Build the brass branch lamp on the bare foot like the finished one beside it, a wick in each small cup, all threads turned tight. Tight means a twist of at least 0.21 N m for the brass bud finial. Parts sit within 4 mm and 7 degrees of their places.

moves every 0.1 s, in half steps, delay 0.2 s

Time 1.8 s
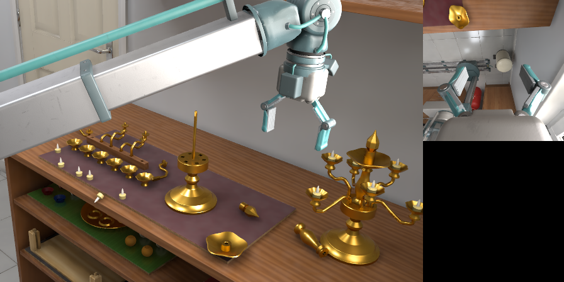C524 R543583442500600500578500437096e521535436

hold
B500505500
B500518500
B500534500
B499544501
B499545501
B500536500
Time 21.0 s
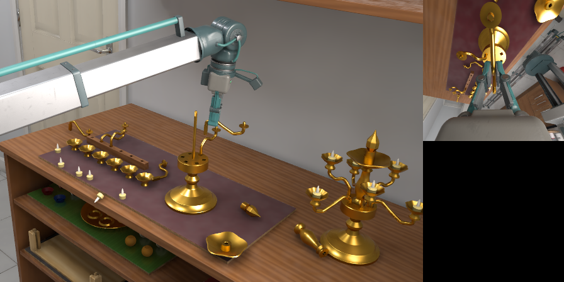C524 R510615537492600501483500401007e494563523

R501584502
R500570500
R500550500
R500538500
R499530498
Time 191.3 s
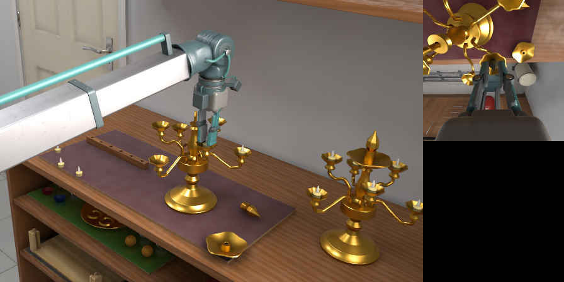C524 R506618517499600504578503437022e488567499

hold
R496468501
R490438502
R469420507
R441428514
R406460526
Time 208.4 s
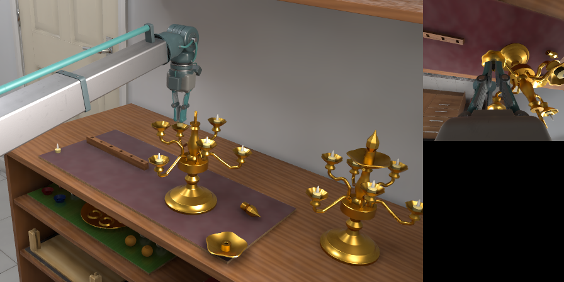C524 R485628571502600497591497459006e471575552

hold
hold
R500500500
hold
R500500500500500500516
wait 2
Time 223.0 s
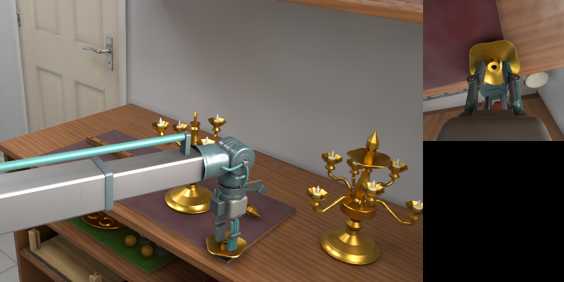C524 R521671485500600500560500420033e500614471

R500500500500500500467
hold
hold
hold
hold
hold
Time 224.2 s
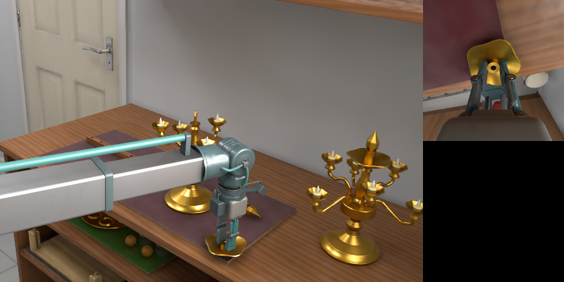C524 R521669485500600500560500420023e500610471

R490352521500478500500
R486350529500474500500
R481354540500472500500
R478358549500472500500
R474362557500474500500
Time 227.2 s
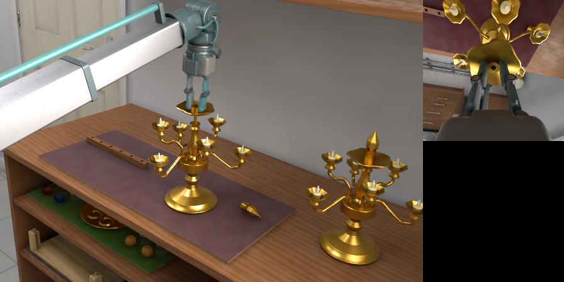C524 R497605539499600502591502459023e482555520

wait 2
R500512500
R500526500
R500534500
R500530500
hold
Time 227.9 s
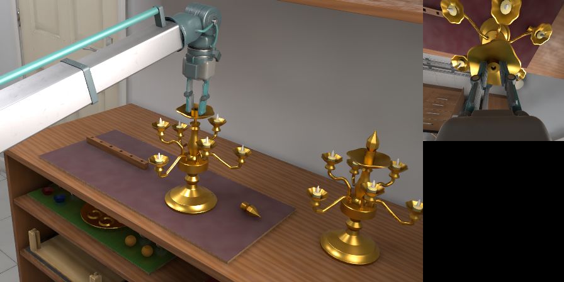C524 R497609539499600502591502459023e482558520

hold
hold
R500500500500500500510
R500500500500500500509
hold
hold
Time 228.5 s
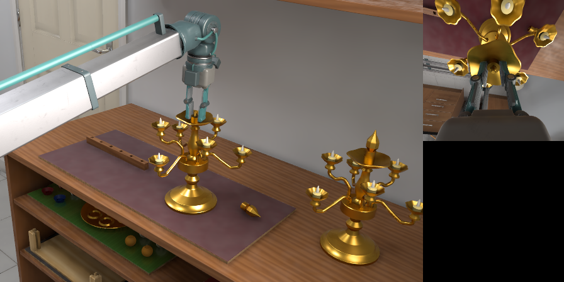C524 R497611539499600502591502459024e482560520

hold
hold
R499474498
R502446496500500500514
R514420485
R531418468
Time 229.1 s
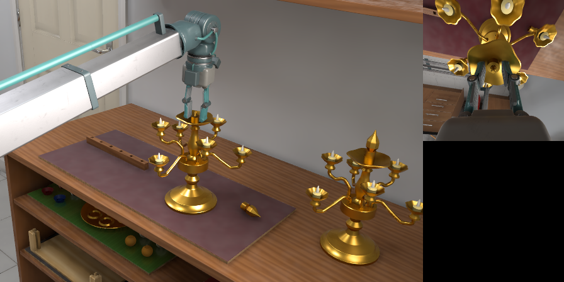C524 R497607539499600502591502459032e482557520

R557446448
R578488431501496502500
R593538428507480507500
R598576431514460510500
R595604444522444511500
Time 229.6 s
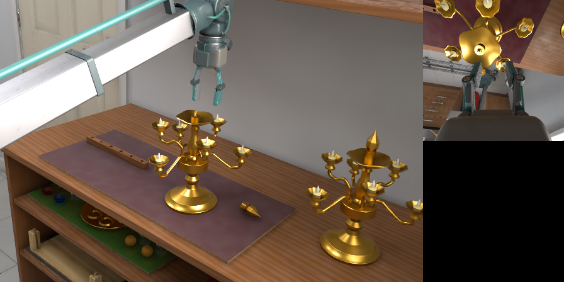C524 R508598529498600502592503460046e495549509

R588620458530434511500
R579630474534430510500
R573638486537428508500
R562642501539428504500
R552646512540430501500
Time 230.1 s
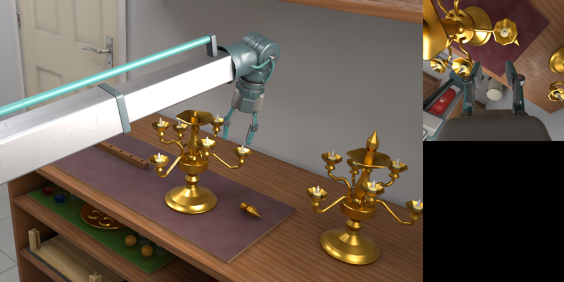C524 R530626519482596520598515513046e520575493

R542646522542434497500
R533642526541440496500
R520616522531458495500
R510586515518476497500
R503546508
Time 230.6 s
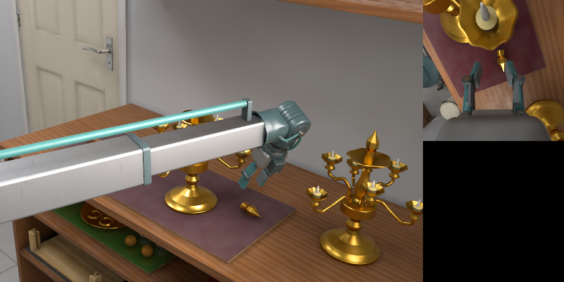C524 R539655522470588536581504558046e535608488

R500520503502496499500
R500504500
hold
hold
R504512502500502500500
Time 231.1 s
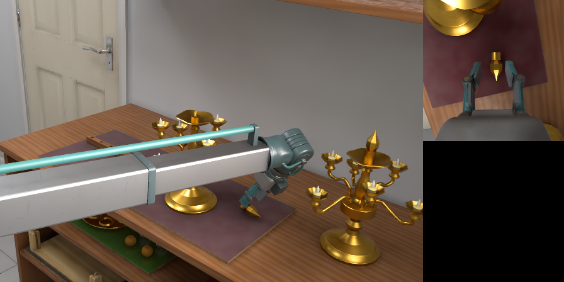C524 R539664524468587538577500564046e536614489

R508524504
R508540504
R506546501
R502538499
R500522500
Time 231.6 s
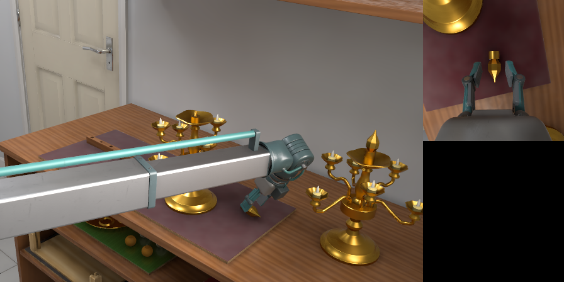C524 R540670524468587538577500564046e537619489

R500510500
hold
R500502500500500500460
R500500500500500500460
R500500500500500500460
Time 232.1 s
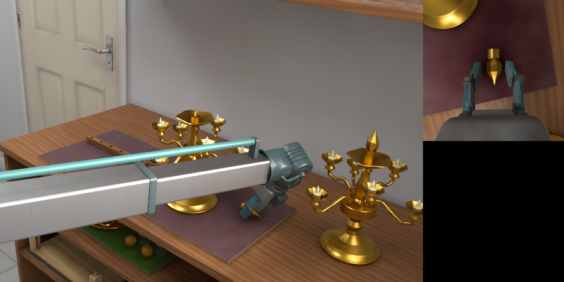C524 R540673524468587538577500564046e538622489

R500500500500500500460
R500500500500500500465
hold
hold
hold
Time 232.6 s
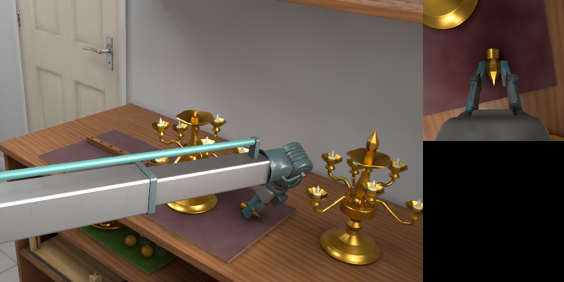C524 R540673524468587538577500564027e538622489

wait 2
R499470498498500497500
R502436496490500490500
R504394488473496468500
R507370478452494446500
R504356468437492431500
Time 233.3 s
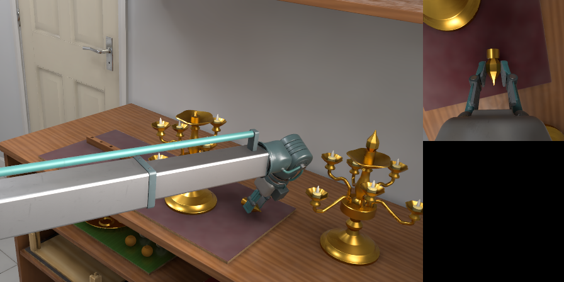C524 R541664523474591533577499564027e535612491

R501352463431492426500
R488350465428492426500
R472352473427492427500
R450358491424492426500
R431368509425492428500
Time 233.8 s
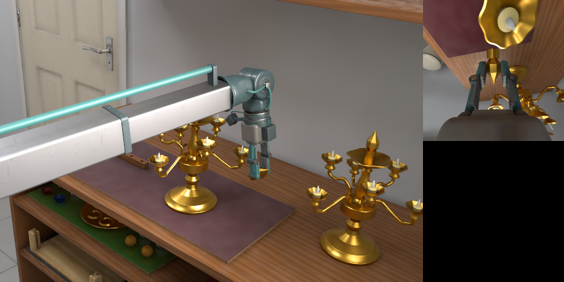C524 R540632516527595483570493571027e506581510

R413382529429494433500
R400396545437496441500
R391414561456498462500
R388426571
R389438578493500493500
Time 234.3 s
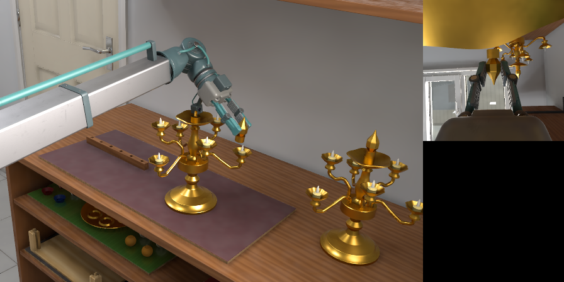C524 R520606523564554446565499576027e469579534

R391450578
R406466571
R427480556
R457490533
hold
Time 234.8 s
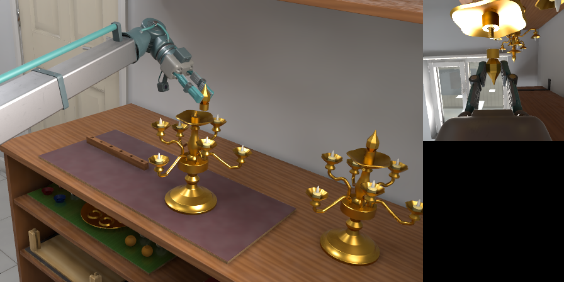C524 R497596540566550444565500576027e448572549

hold
hold
R502496499484500484500
R502492499467500467500
R500490500455500453500
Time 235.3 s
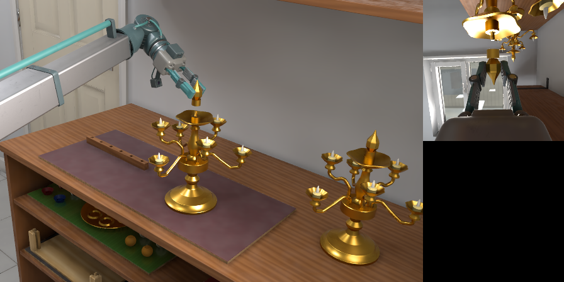C524 R496595541568544442565500576027e446573551

R498490501455500453500
R498492501468500469500
hold
hold
hold
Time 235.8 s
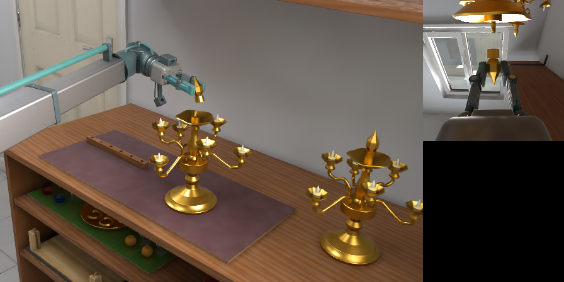C524 R496594541575511435565503576027e442590556

R500516500502500499500
R500530500
R500538500
R500534500
R500522500
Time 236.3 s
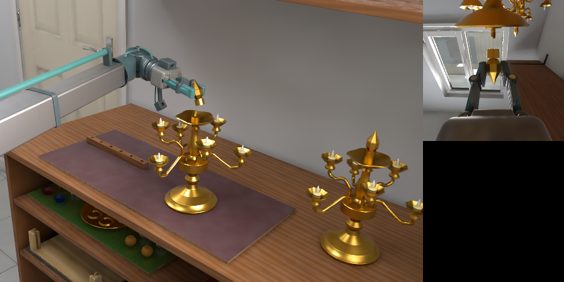C524 R496598541575511435565503576027e442594555

hold
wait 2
R499498498500500500515
hold
hold
R500500500
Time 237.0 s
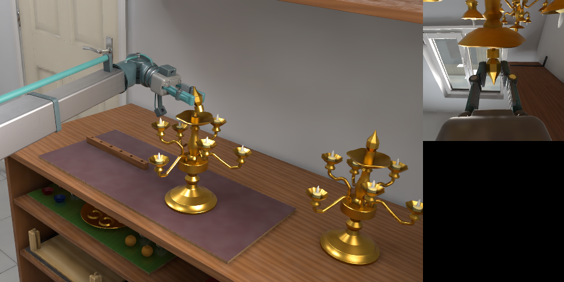C524 R496601541575511435565502576027e442596555

hold
hold
R500500500503500505500
R503504498524500527500
R507506495547500553500
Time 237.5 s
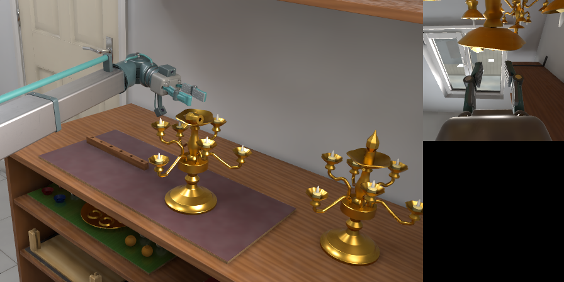C524 R496601541575511435565502576042e442596555

R507508493565494576500
R504508495572488589500
R502508496574482595500
R502508499572480596500
R500506500569478598500
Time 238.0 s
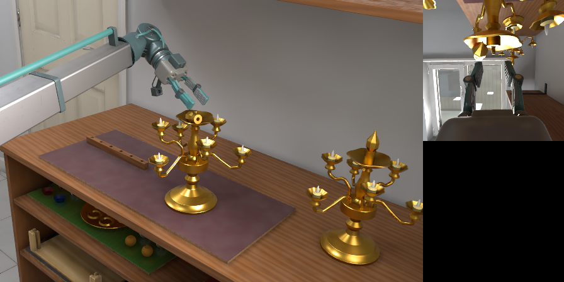C524 R497603539553574459560502580042e454566542

R501502502559474595500
R501500502538454571500
R501498502517432542500
R498500501505414518500
R500502500502414506500
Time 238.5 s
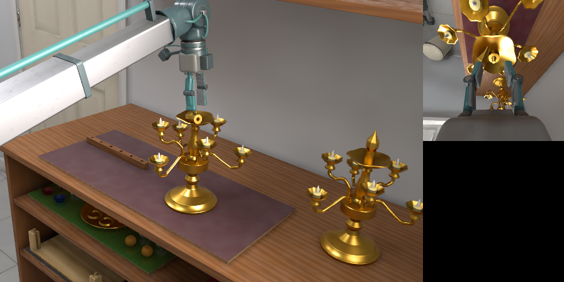C524 R498603539504600498539500592042e480553522

R500502500501440502500
R500502500500470500500
hold
hold
hold
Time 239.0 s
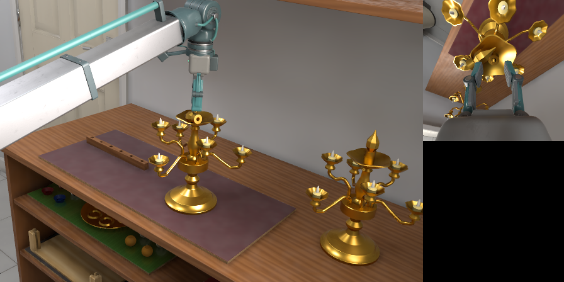C524 R497604540500600500492500600042e482553521

R500500500500500500460
R500500500500500500460
R500500500500500500460
R500500500500500500461
hold
hold
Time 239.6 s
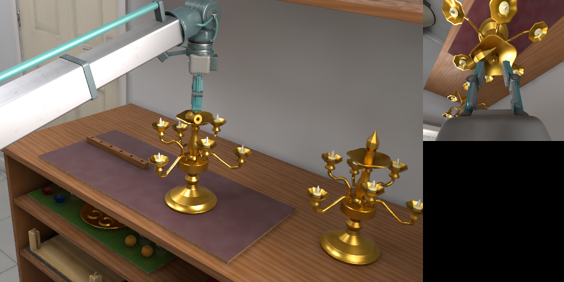C524 R497604540500600500492500600023e482553522

hold
hold
R500500500500508500500
R500500500500542500500
R500500500500580500500
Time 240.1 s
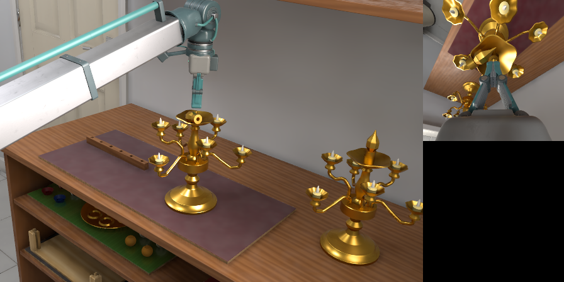C524 R497604540500600500493500600000e482553522

R500500500500612500500
R500500500500628500500
R500500500500634500500
R500500500500636500500
R500500500500636500500
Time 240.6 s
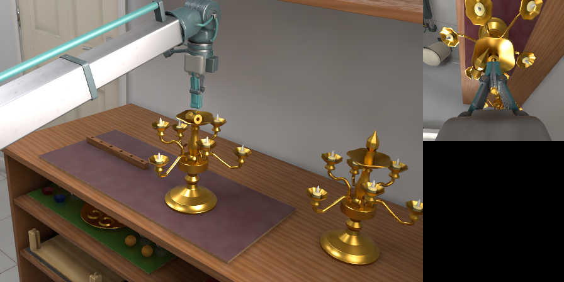C524 R497604540500600500559500580000e482553521

R500500500500636500500
R500500500500636500500
R500500500500636500500
R500500500500636500500
R500500500500636500500
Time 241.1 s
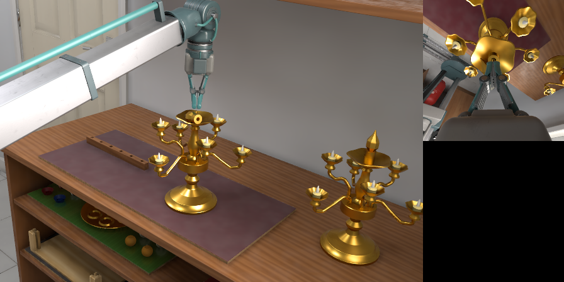C524 R497604540500600500599500488000e482553521

R500500500500636500500
R500500500500636500500
R500500500501638502500
R500502500501638502500
R500502500500636500500
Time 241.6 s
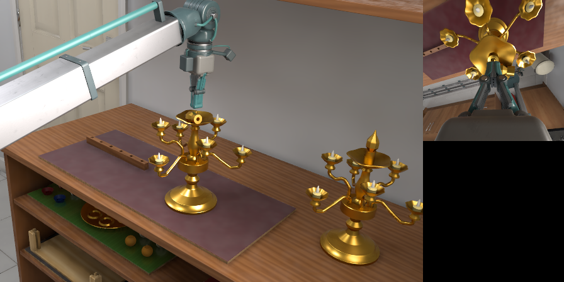C524 R497604540500600500528500404000e481553521

R500500500500636500500
R500500500500636500500
R500500500500636500500
R500500500500636500500
R500500500500636500500
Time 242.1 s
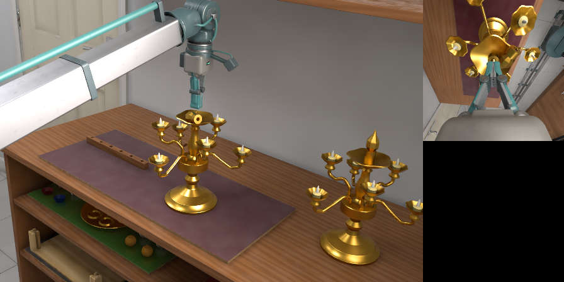C524 R497604539500600500430500429000e482554521

R500500500500636500500
R500500500500634500500
R500500500500624500500
R500500500500608500500
R500500500500570500500
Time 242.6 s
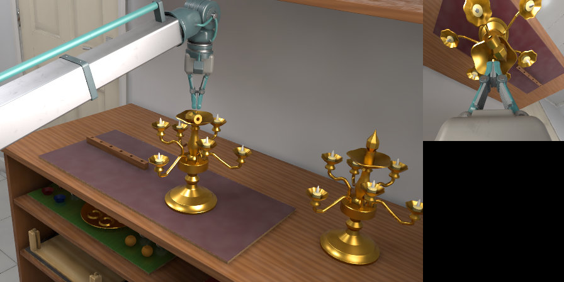C524 R497604540500600500403500524000e482554522

R500500500500534500500
hold
hold
hold
R500500500500500500540
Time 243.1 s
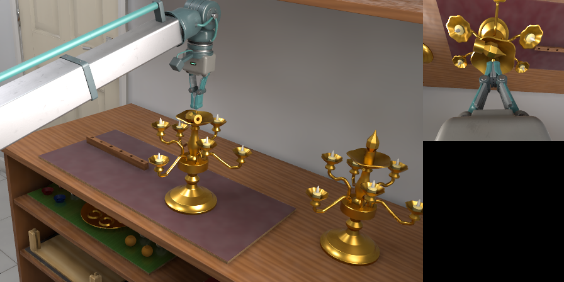C524 R497604540500600500415500552000e482554522

R500500500500500500540
R500500500500500500540
R500500500500500500540
R500500500500500500535
hold
hold
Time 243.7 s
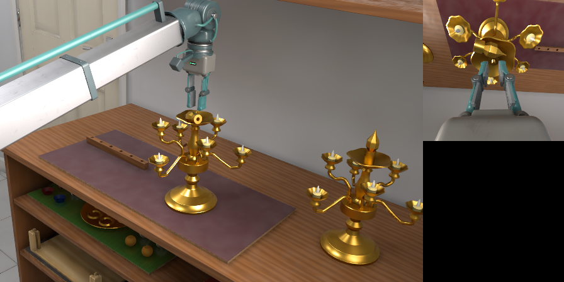C524 R497604540500600500415500553040e482554522

hold
R500500500500494500500
R500500500500462500500
R500500500500424500500
R500500500500392500500
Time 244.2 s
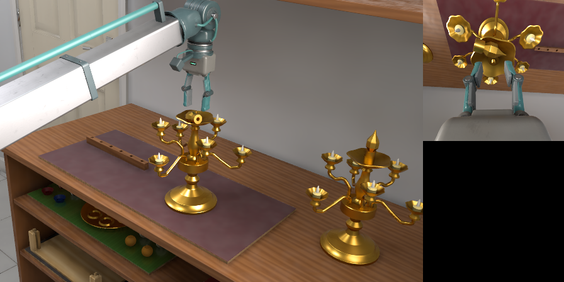C524 R497604540500600500411500547042e482554522

R500500500500378500500
R500500500500372500500
R500500500500370500500
R500500500500370500500
R500500500500370500500
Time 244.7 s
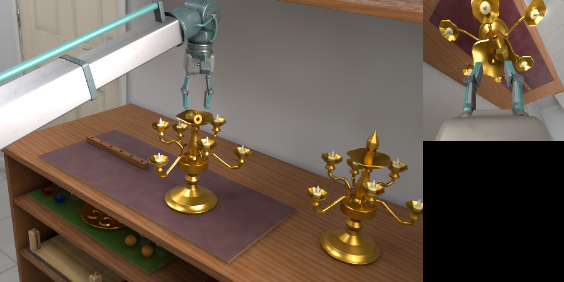C524 R497604540500600500409500458042e482554521

R500500500500370500500
R500500500500370500500
R500500500500370500500
R500500500500370500500
R500500500500370500500
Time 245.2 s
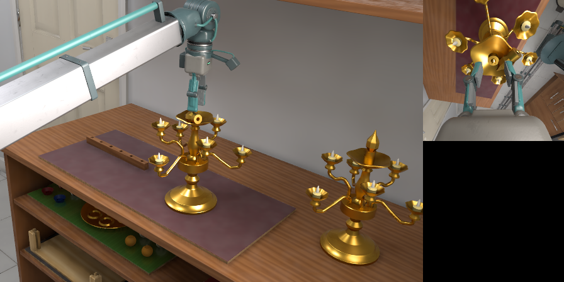C524 R497604540500600500487500401042e482554521

R500500500500370500500
R500500500500370500500
R500500500500370500500
R500500500500370500500
R500500500500370500500
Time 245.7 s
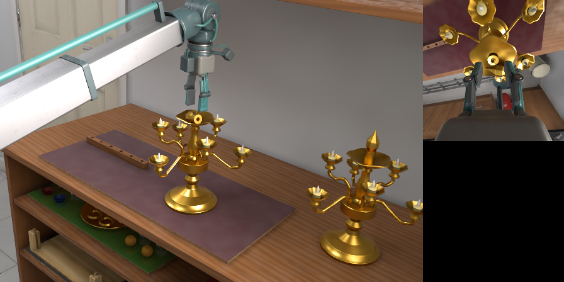C524 R497604540500600500577500436042e482554521

R500500500500370500500
R500500500500370500500
R500500500500370500500
R500500500500370500500
R500500500500370500500
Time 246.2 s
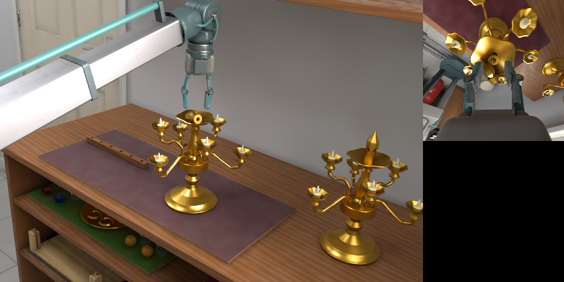C524 R497604540499600500595500531042e482554521

R500500500500370500500
R498500501500370500500
R498500501502372499500
R500500500502382499500
R500500500500398500500
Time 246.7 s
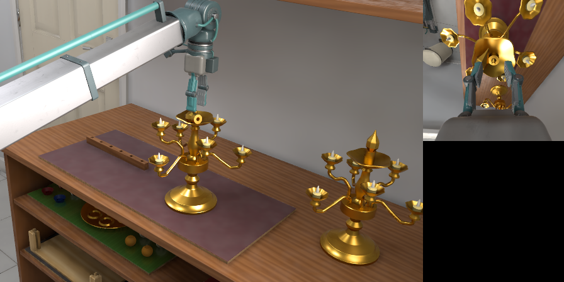C524 R497604540500600500515500599042e482554522

R500500500500434500500
R500500500500468500460
R500500500500490500460
R500500500500498500460
R500500500500502500462
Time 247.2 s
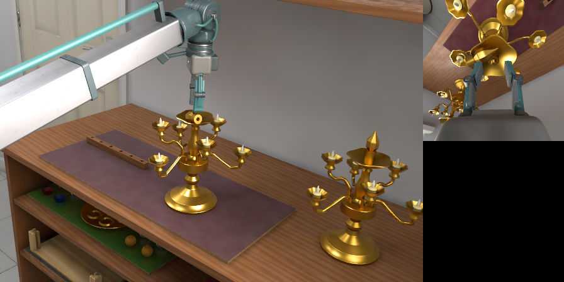C524 R497604540500600500476500597033e482554522

hold
hold
hold
hold
R500500500500506500500
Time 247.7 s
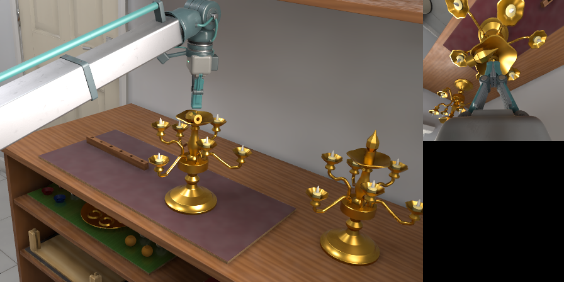C524 R497604540500600500477500597000e482554522

R500500500500538500500
R500500500500576500500
R500500500500606500500
R500500500500622500500
R500500500500628500500
